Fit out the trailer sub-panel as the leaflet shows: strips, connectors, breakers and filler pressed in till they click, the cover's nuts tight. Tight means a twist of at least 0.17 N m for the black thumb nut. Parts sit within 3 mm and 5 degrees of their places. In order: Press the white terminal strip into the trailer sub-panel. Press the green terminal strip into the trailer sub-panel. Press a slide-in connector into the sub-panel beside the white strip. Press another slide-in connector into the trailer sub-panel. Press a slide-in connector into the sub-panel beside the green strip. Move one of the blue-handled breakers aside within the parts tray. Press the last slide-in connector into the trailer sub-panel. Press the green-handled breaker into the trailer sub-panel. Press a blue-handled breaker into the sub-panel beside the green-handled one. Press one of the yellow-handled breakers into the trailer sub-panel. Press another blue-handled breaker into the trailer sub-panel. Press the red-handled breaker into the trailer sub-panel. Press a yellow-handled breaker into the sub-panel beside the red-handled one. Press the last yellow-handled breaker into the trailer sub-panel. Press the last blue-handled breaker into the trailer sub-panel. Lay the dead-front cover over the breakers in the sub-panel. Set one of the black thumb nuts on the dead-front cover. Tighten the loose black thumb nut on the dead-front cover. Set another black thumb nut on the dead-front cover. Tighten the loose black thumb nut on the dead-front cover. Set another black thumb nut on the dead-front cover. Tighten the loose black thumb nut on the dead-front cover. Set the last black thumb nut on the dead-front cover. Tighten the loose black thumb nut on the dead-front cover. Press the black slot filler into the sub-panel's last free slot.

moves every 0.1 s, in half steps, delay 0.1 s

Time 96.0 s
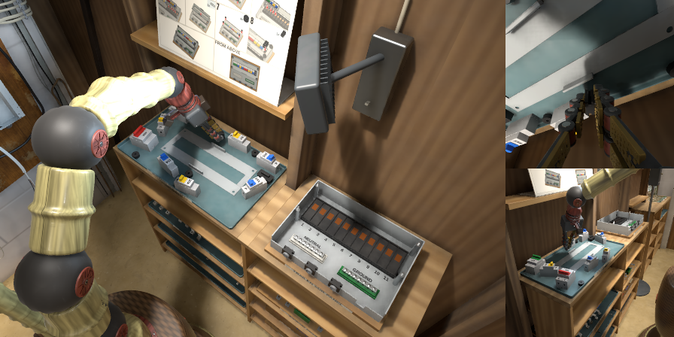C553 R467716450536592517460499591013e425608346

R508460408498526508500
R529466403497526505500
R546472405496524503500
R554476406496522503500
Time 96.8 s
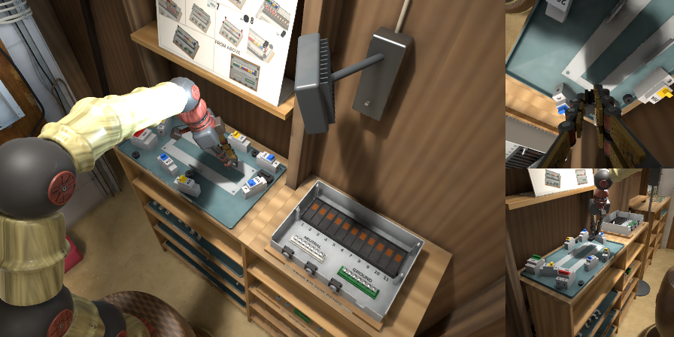C553 R482704412533594504492498600013e425598320

R567486413498520499500
R567490413497520501500
R568492414496520500500
R568492414496520498500
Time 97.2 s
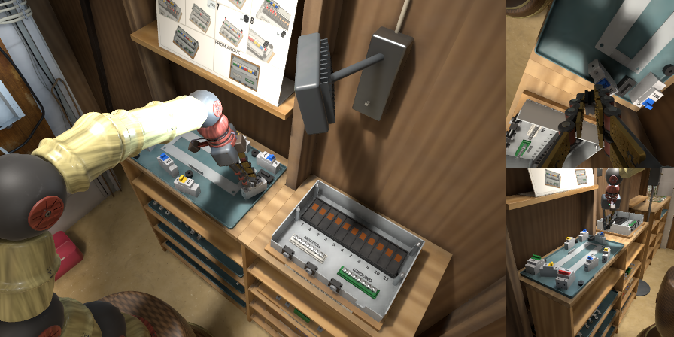C553 R498702391532595498508499600013e425596310

R568492414497520496500
R568496414497520496500
R570498414496520498500
R572498415496520498500
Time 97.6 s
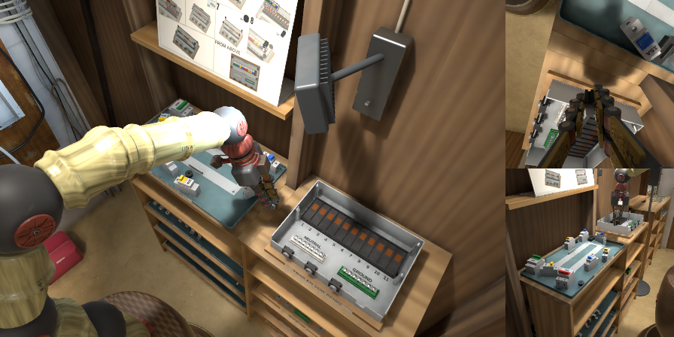C553 R511702376533594493521500598013e425596307

R572498415497520496500
R572498415497518496500
R569500416497518496500
R571500417497520496500
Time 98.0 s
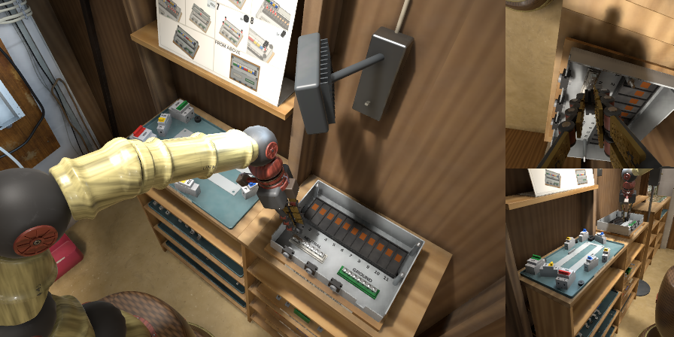C553 R528702356532594487536500593013e429596305

R571502417497520496500
R571502417497518496500
R571504417496518494500
R568504418496518494500
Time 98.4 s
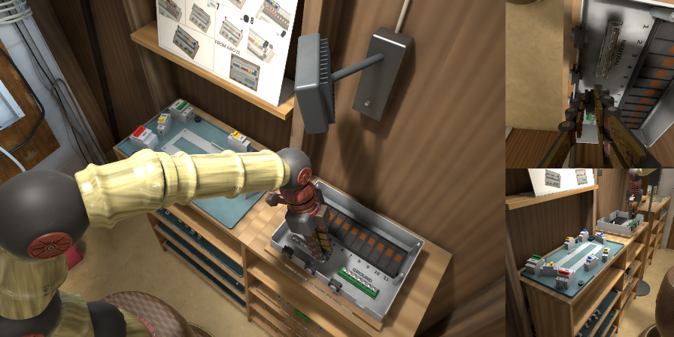C553 R543703338531593482549501587013e436597305

R566504423498516495500
R559506431497514496500
R549506442496514496500
R540508453498512495500
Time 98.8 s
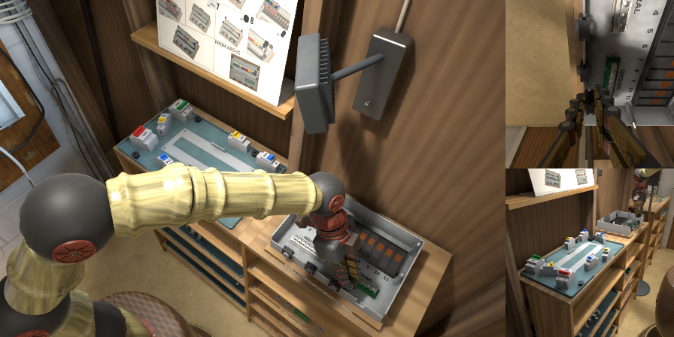C553 R556705323531592477559501581013e444599305

R529510465498508495500
R516512477
R508510488498502499500
hold
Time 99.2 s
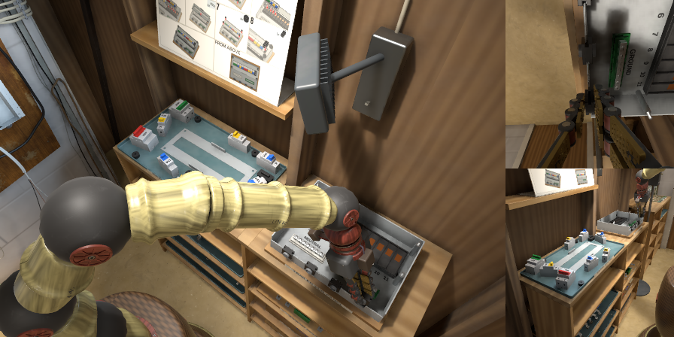C553 R560707318532591475562500579013e447600305

hold
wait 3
R497496501
R496496500
R496496500
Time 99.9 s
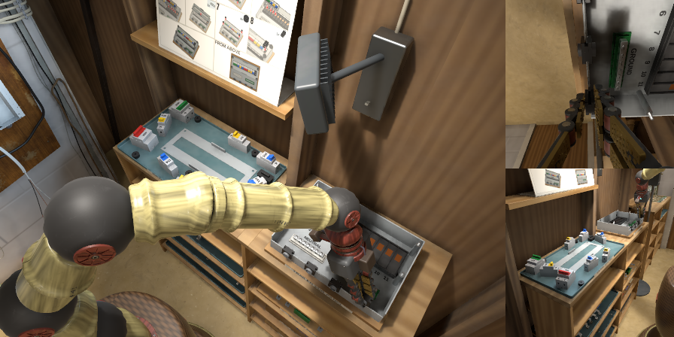C553 R560708318531591475562500578013e448601306

hold
hold
R498498499503500504500
R498498499505500507500
R499500497508500511500
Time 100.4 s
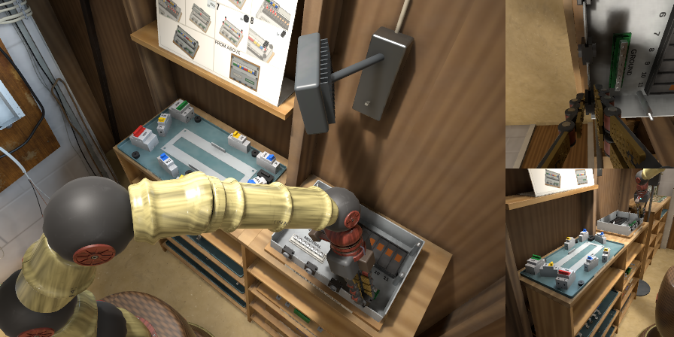C553 R560708318530592476562501579013e449601305

R497502496510500512500
R497502496508500511500
R499500497505500507500
R498500499
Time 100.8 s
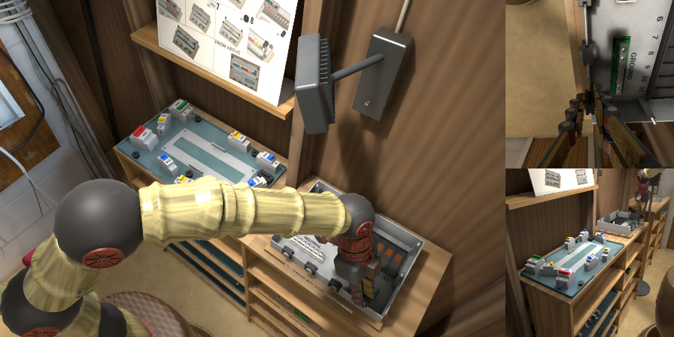C553 R560709318523595481562501579013e451601305

R496504500502500501500
R496504500
R498504499
R501502498498500499500
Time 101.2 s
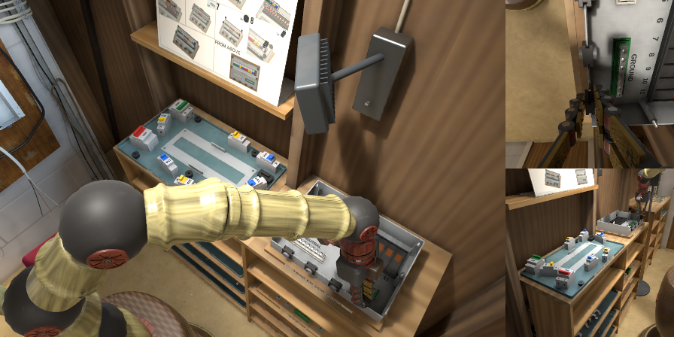C553 R560710318521596483562500579013e453602305

R502500496497500496500
R499498497493500492500
R496500500490500488500
R496504500493500487500
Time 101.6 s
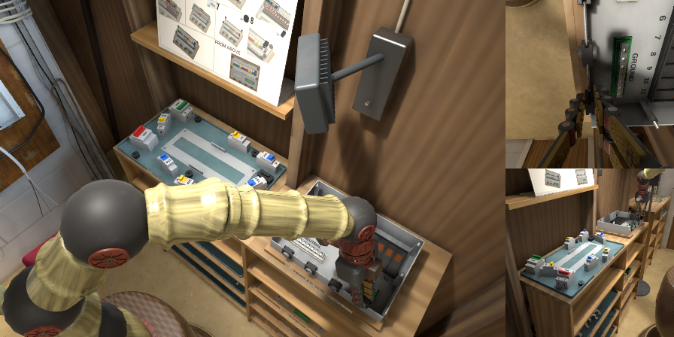C553 R561711318524595480562501579013e452602305

R496506500496500491500
R496510500
R497512501498500499500
R498516499
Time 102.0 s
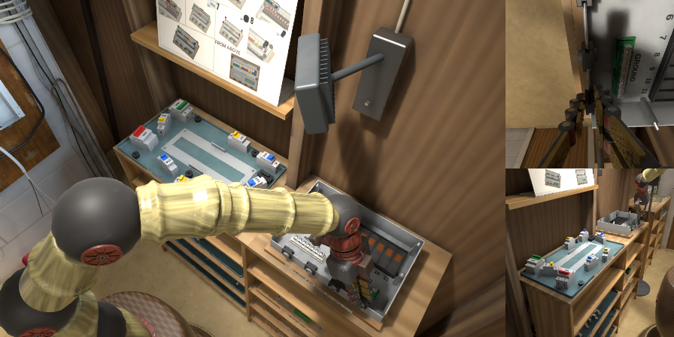C553 R560713318530592476562500578013e450602306

R498518499
R498516499
R498520499
R498524499
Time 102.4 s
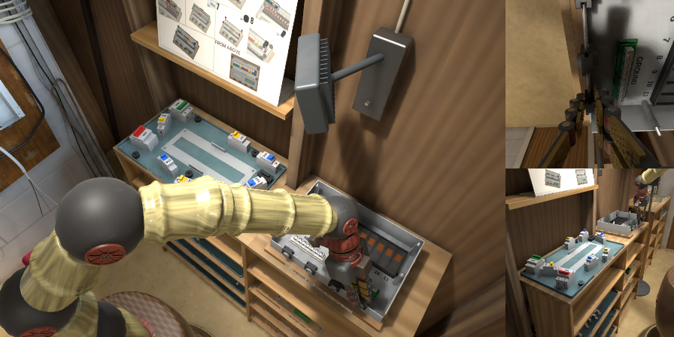C553 R560715318531592475562501578013e451603307

R498524499
R498516499
hold
R498510499
